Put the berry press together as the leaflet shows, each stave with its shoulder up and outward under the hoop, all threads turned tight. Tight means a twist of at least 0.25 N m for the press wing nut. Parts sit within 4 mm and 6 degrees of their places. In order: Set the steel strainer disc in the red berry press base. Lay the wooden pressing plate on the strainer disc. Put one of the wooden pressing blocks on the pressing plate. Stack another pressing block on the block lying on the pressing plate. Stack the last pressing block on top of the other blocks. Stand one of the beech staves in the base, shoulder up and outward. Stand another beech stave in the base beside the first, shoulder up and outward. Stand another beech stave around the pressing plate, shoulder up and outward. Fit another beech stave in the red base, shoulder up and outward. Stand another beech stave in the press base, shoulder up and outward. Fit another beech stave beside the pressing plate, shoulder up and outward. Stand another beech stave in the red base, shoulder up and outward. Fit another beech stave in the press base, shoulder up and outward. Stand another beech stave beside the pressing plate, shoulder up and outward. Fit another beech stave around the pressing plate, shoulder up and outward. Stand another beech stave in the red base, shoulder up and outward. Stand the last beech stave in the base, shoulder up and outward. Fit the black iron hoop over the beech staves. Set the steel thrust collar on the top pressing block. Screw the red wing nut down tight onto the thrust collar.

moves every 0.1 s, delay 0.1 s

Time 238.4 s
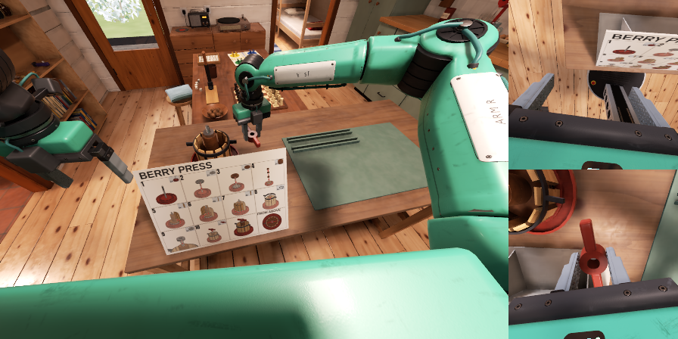C552 R497607368501600500590499543037e584534336 L423577300500600500600500509110e345547256

R442478499500495501500
R446483498500496500500
R451487498500497500500
R458491497
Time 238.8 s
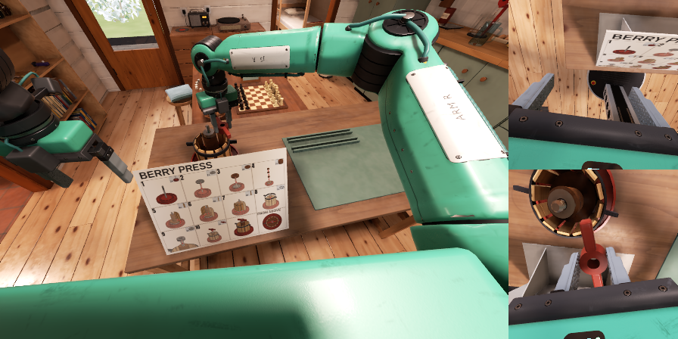C552 R473598368501600499587500549037e561532337 L423577300500600500600500509110e345547257

R466495497501499501500
R476498497
R484499497
R492499498
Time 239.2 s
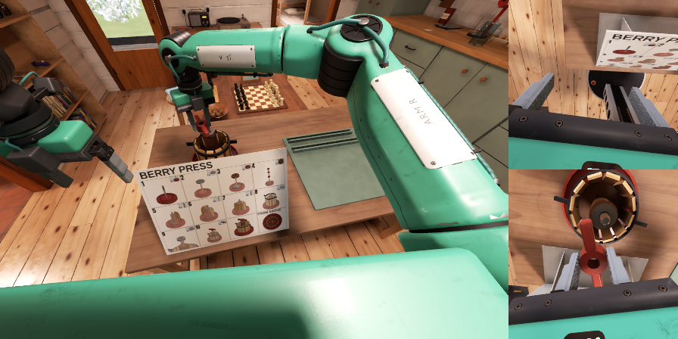C552 R456597367500600500586500551037e544533335 L424577300500600500600500509110e346547257

hold
hold
hold
hold
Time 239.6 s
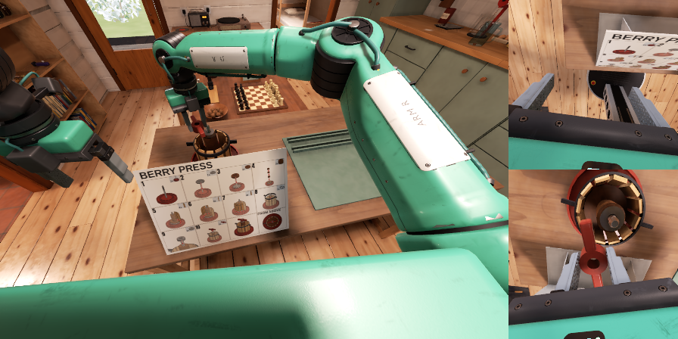C552 R455597367500600500586500551037e543534335 L424577300500600500600500509110e346547257

hold
R502498498
hold
hold
hold
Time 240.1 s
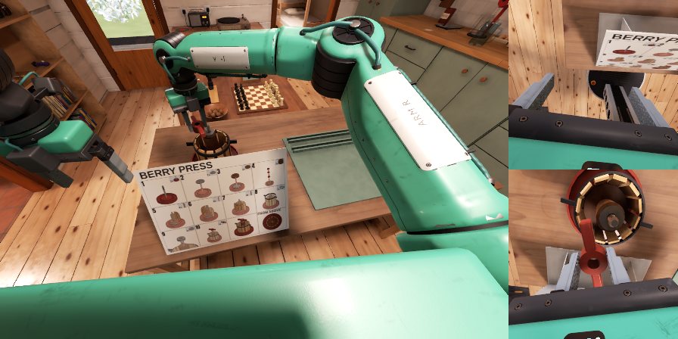C552 R455597366500600500586500551037e543533335 L424577300500600500600500509110e345547257

R505498511
R509499523
R511501529
R510504527500500500500
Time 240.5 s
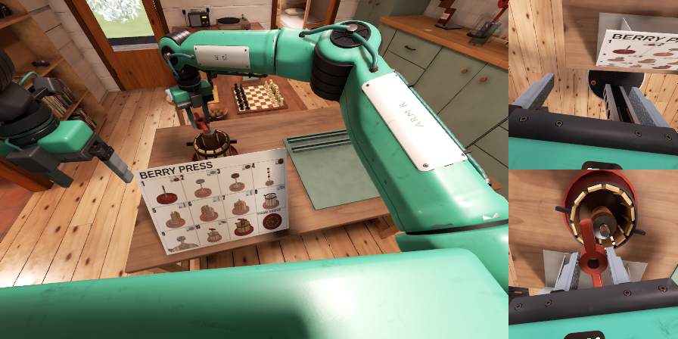C552 R457597375500600500586500551037e543536335 L424577300500600500600500509110e345547257

R507506516
R503507504
R502506498
R502506498
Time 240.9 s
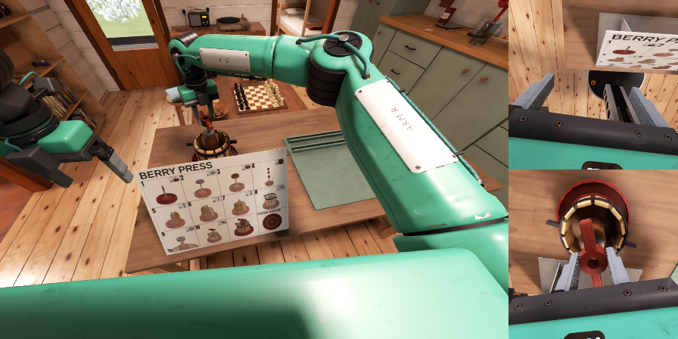C552 R459600379500600500586500551037e542538336 L424577300500600500600500509110e345547257

R501506499
R501506499
R501506499
R502506499
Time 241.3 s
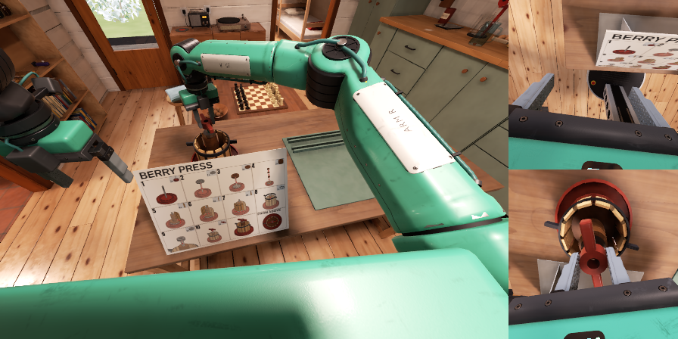C552 R459604379500600500586500551037e542540336 L424577300500600500600500509110e346547257

R502504499
R503502499
R503501498
hold
hold
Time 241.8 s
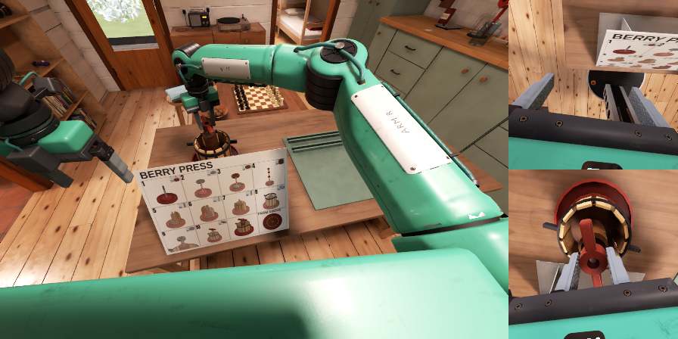C552 R459605379500600500586500551038e542541337 L424577300500600500600500509110e346547257

R502499499500517500500
R501498499500536500500
R501498499500549500500
R501498499500554500500
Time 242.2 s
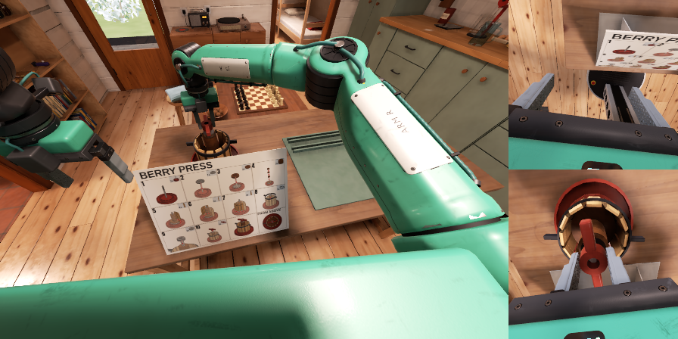C552 R458605379500600500600500510037e542540336 L424577300500600500600500509110e345547257

R501498499499557500500
R501498499499558500500e493493497
R501498500499557500500
R500498500500552500540
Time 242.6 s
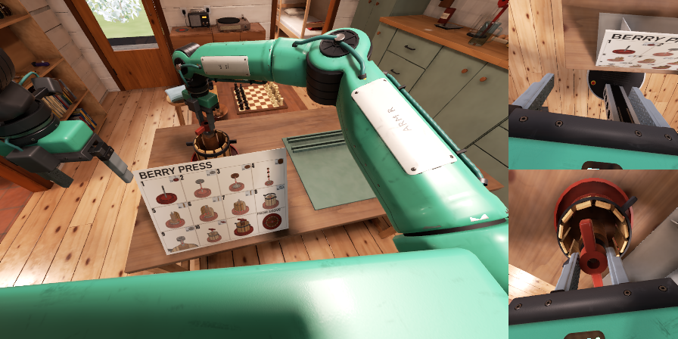C552 R459605379500600500574500433038e541536335 L423577300500600500600500509110e345547257

R500498500500533500540
R500498500499513500540
R501499499499502500540
R502499498500499500523
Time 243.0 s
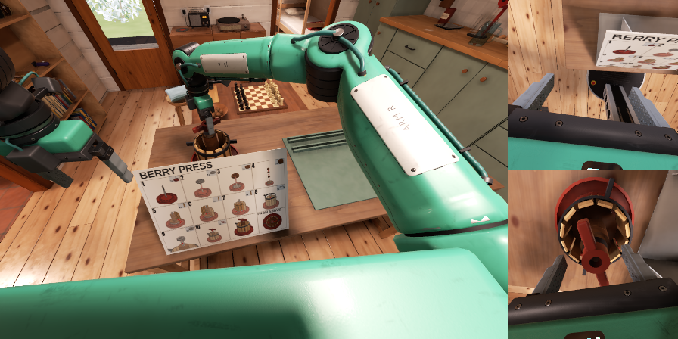C552 R458605380499600499551500414102e540535335 L424577300500600500600500509110e346547257

hold
R506499498
R525499496500495500500
R546499491501489500500
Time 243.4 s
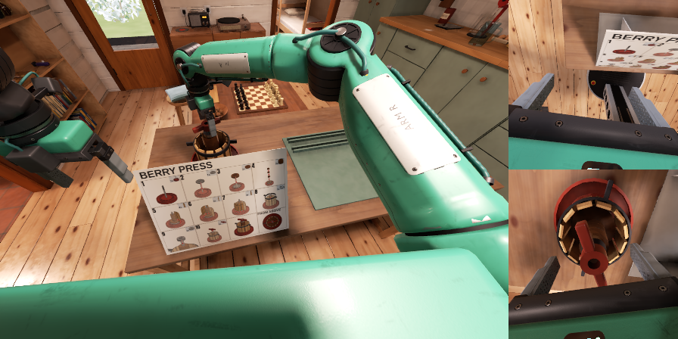C552 R460605379500600500552500415104e541535335 L424577300500600500600500509110e346547257

R551498482501487500500
R541498471500487500500
R519499463500487500500
R499499460500486500500
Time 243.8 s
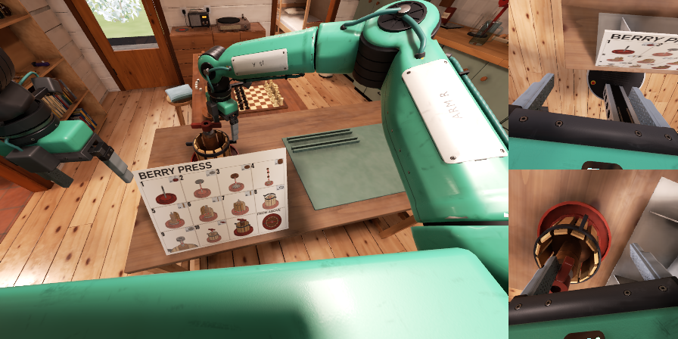C552 R478605369499600501568501427104e564528336 L423576300500600500600500509110e345547256

R480500468499486499500
R468500483499487499500
R463501503499487500500
R467501521500487501500
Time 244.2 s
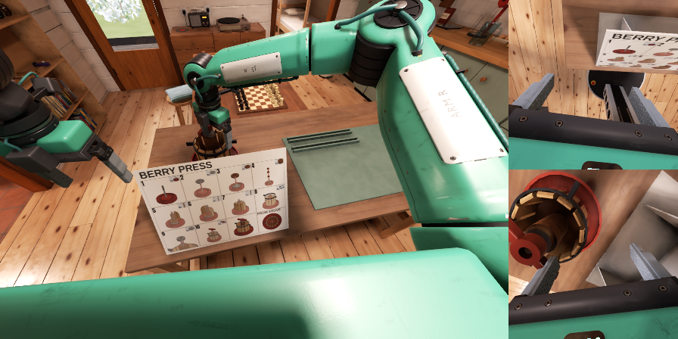C552 R467606362500600500581500442103e555529336 L423577300500600500600500509110e345547257

R480500537500487501500
R496500546500487500500
R517500546500487500500
R533500537501487501500
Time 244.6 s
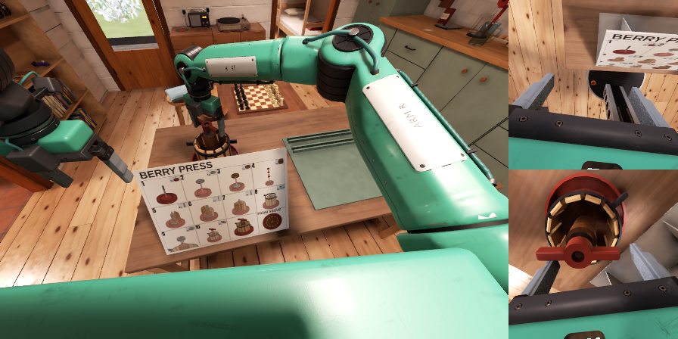C552 R462606377500600499590499457104e546536336 L424577300500600500600500509110e346547257

R545500521501487501500
R547499502501487500500
R538499482501487500500e541488500
R524499468501487500500e532487498
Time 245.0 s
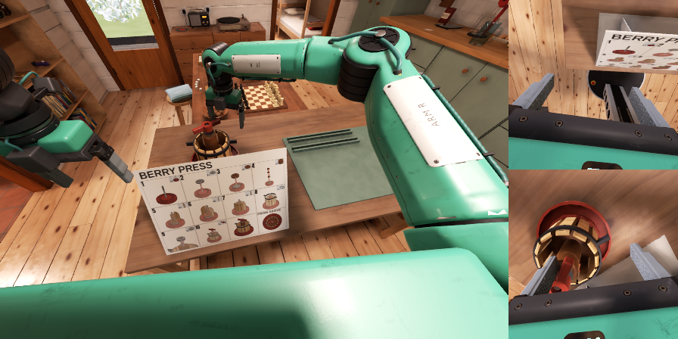C552 R479606383500600500597500475104e558537338 L424577300500600500600500509110e345547257

R503499463500487500500
R485499466500487500500
R468500479499487500500
R460500495499487500500
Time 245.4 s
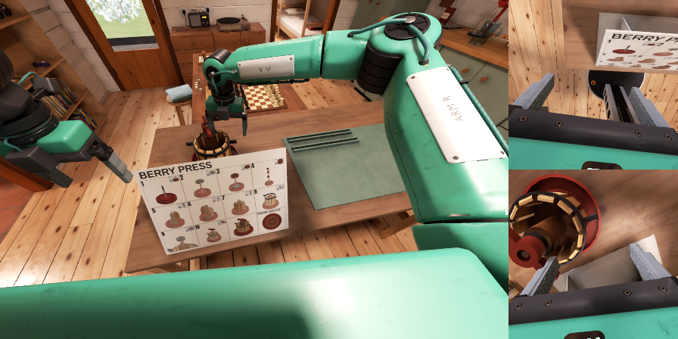C552 R476607369500600500600500496104e563533338 L423577300500600500600500509110e345547257

R460500515499487500500
R468501532500487500500
R486501544500487500500
R504501548501487501500
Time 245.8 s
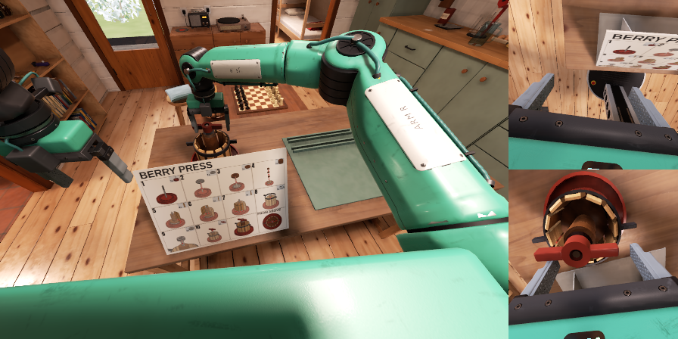C552 R463607381501600499599499516104e545540337 L424577300500600500600500509110e346547257

R524500542501488501500
R537500529501488501500
R543499510501487500500
R540499491501487500500
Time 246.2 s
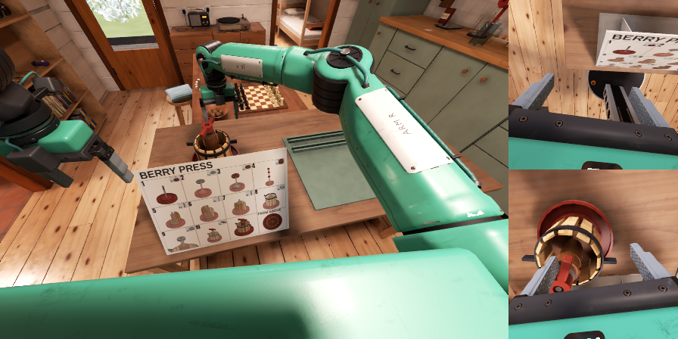C552 R473607393500600499595500532104e547544338 L424577300500600500600500509110e346547257

R526498473501487500500
R509498463500487500500
R487499464500487500500
R470500472500487500500
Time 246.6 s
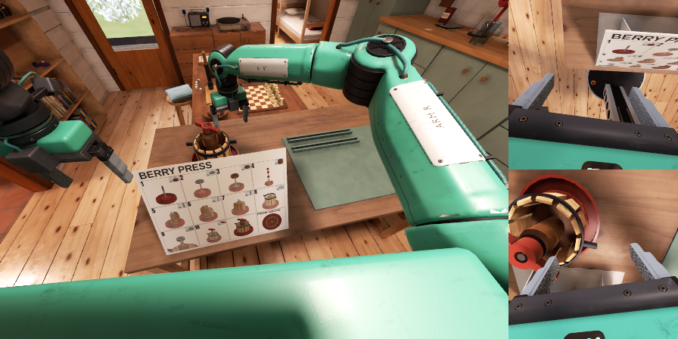C552 R480607383500600500587500549104e562540339 L423577300500600500600500509110e345547256

R458500488499487500500
R454501505499487500500
R461501525500487500500
R472501535500488500500
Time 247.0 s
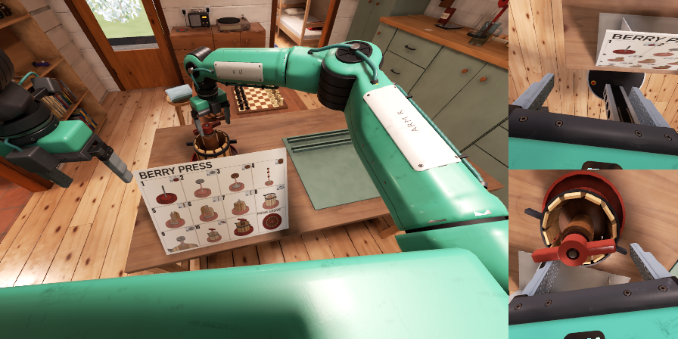C552 R463608380500600499576500565104e549542338 L423577300500600500600500509110e345547257

R487500526500493500500
hold
R503498501501500501500
hold
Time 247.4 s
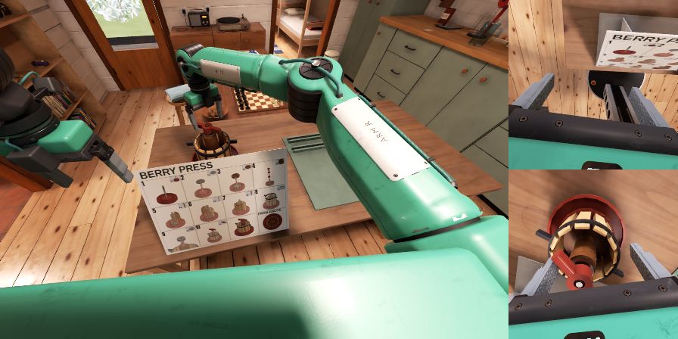C552 R457608389500600499570500572104e534547335 L424577300500600500600500509110e346547257

R503499503
R508500518500495500500
R516500532500490500500
R529500529500487500500
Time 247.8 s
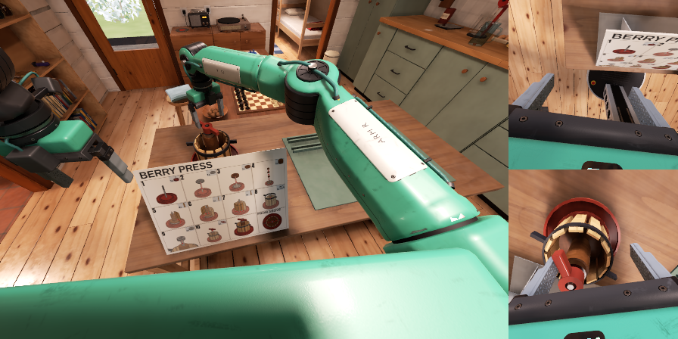C552 R460608397500600499564501577104e530550334 L424577300500600500600500509110e346547257

R538500515501487500500
R539499496501487500500
R531498477501487501500
R512498463500487501500e539487506
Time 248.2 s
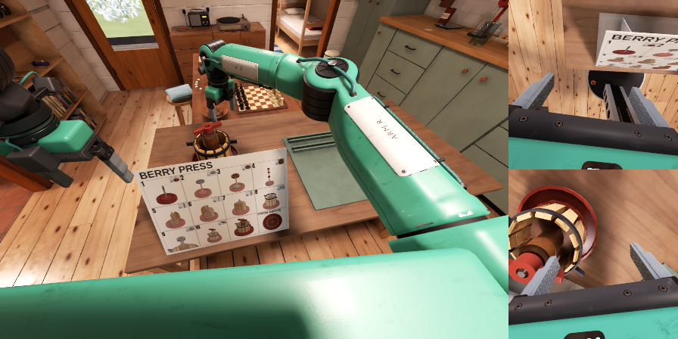C552 R474608397500600500548500587104e548547339 L424577300500600500600500509110e345547257

R493498458500487500500
R472499463500487499500
R459500475499487500500
R455500493499487500500
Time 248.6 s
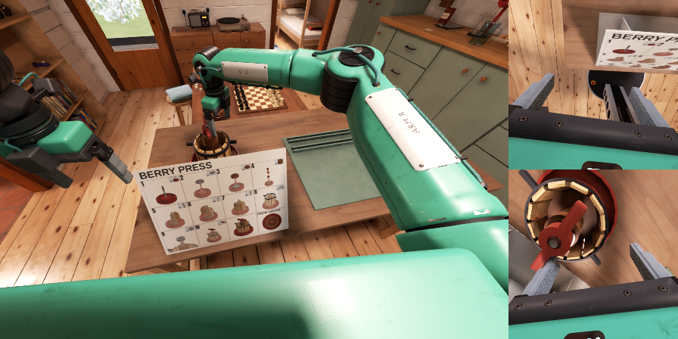C552 R465609383500600500531500595104e547544338 L423577300500600500600500509110e345547256

R459501508499489500500
R469501517500491500500
R482500517500493501500
R500499500501496501500
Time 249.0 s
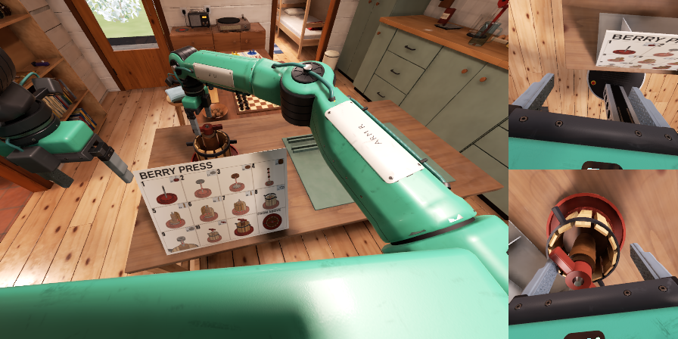C552 R452609388501600499518500598104e530549334 L424577300500600500600500509110e346547257

R515498481
R523497478
R522498484500500500468
R512499488
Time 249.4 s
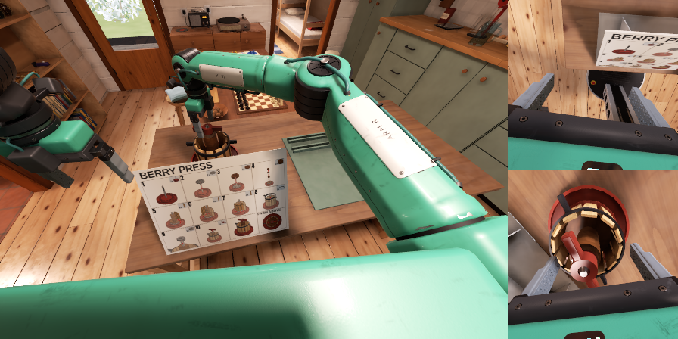C552 R457609382500600500516500599104e537547336 L424577300500600500600500509110e345547257

R503499489499500500460
R500499492499500500460
R502499497500500500460
R503499500501500500462
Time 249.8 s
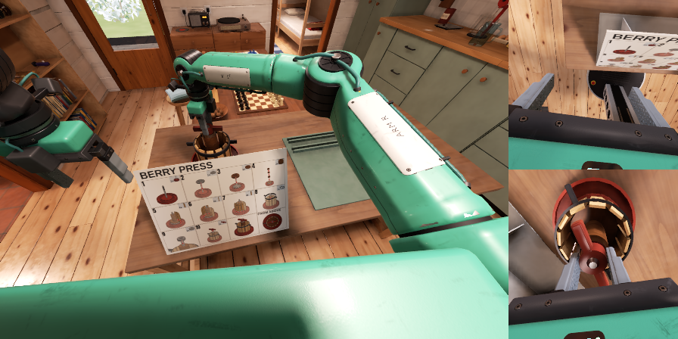C552 R458609379501600500515500599037e542546338 L424577300500600500600500509110e346547257

R503499500500504500500
R503499500500520500500
R502499500500538500500
R502499500500549500500
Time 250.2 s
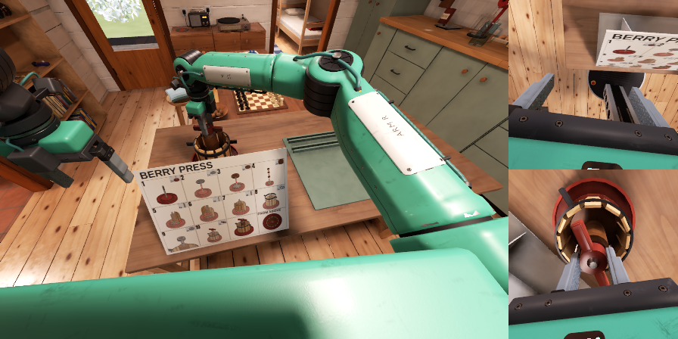C552 R458609379500600500534500594037e542545337 L424577300500600500600500509110e346547257

R502499500500552500500
R502499500500551500500e496494498
R502499500500549500500
R502499500500545500500
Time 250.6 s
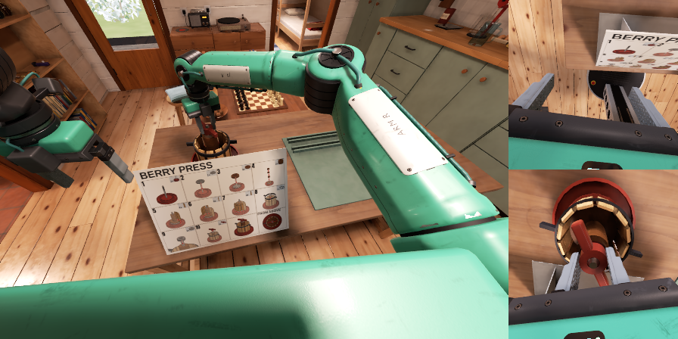C552 R458610379500600500592500539037e542542337 L424577300500600500600500509110e345547257

R502498500500541500500
R502498500499536500500
R501498500500531500500
R501498499500519500500
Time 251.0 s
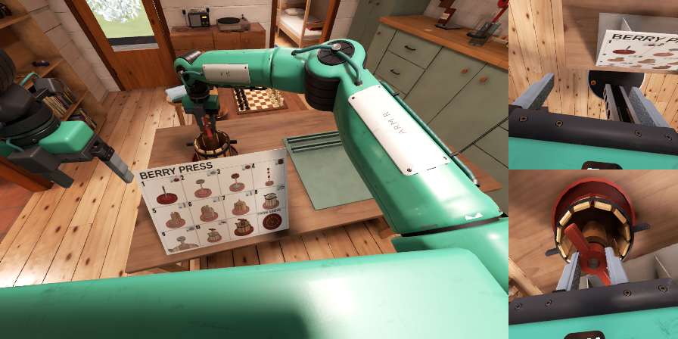C552 R459609379500600500599500487035e541541336 L424577300500600500600500509110e345547257

hold
hold
hold
R501498499500502501529
hold
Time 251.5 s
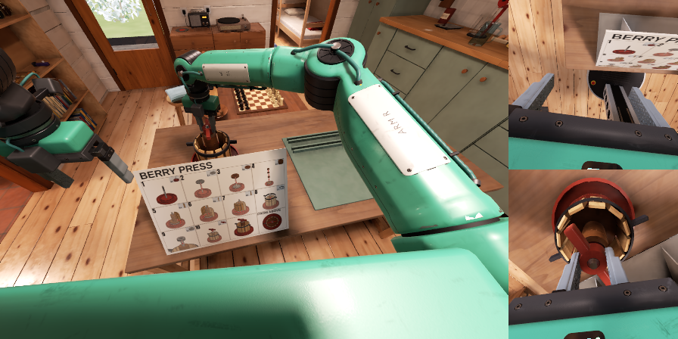C552 R458610379500600500598500483035e541541336 L424577300500600500600500509110e345547257

hold
hold
R501494499
R501484498
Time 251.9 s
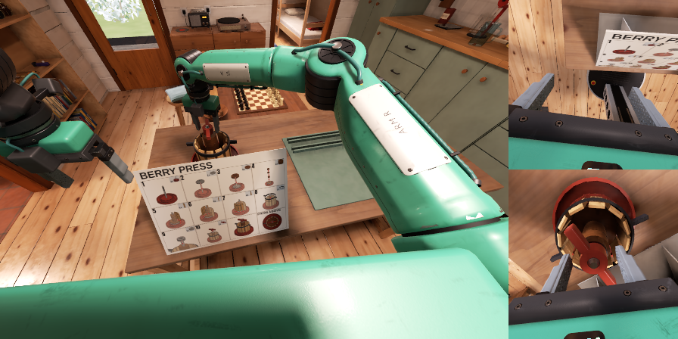C552 R458609379500600500598500481064e542541336 L424577300500600500600500509110e345547257

R505473496
R512464492
R524460488500500500516
R535462482
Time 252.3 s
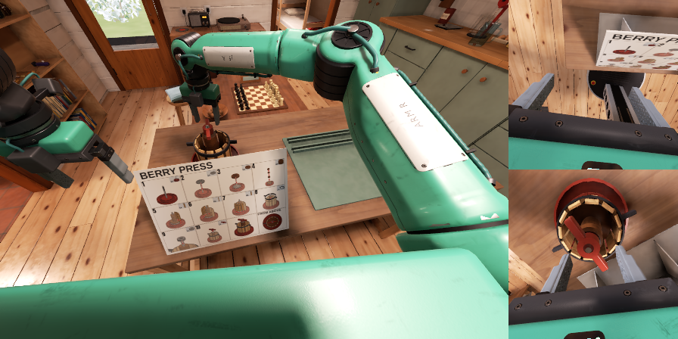C552 R462597377500600500598500481064e545535336 L424577300500600500600500509110e346547257

R542468480
R543474480500500500500e543477495
R538481483
R532487486
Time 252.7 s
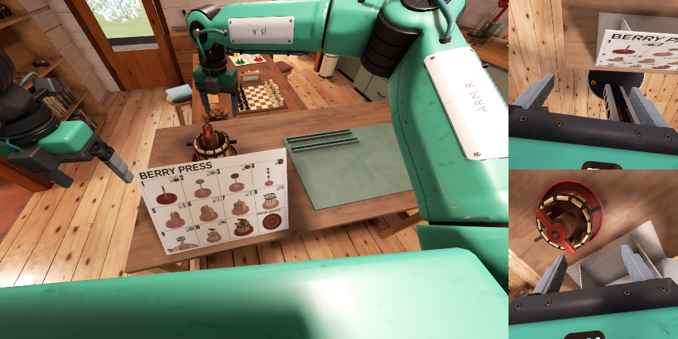C552 R479584369499600501598501481080e567521334 L423577300500600500600500509110e345547257

R526492490
R520495493
R513496496
R507498497
